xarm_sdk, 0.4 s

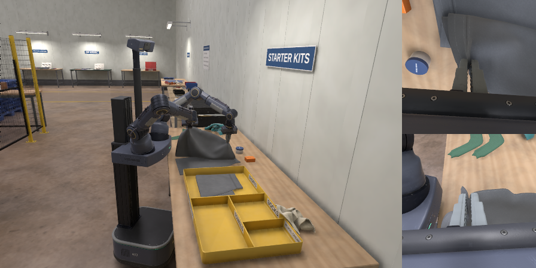R 316 89 1104, -32 81 -50, 93 37 0, 6. L 597 193 979, -11 23 -97, -91 -41 1, 4. Base. Camera 786 -1609 1594, -21 93 -30, 97 22 2
right.set_servo_cartesian([315.8, 89.0, 1104.0, 179.9, -60.3, 111.7])
right.set_gripper_position(48)
left.set_servo_cartesian([596.8, 192.5, 978.7, 179.7, 14.9, -66.2])
left.set_gripper_position(34)
base.move(0.0, 0.0, 0.0)

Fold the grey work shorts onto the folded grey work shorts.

right.set_servo_cartesian([315.9, 88.9, 1104.2, 179.9, -60.3, 111.7])
right.set_gripper_position(50)
left.set_servo_cartesian([596.8, 192.3, 978.8, 179.7, 14.9, -66.1])
left.set_gripper_position(15)
base.move(0.0, -0.1, 0.0)
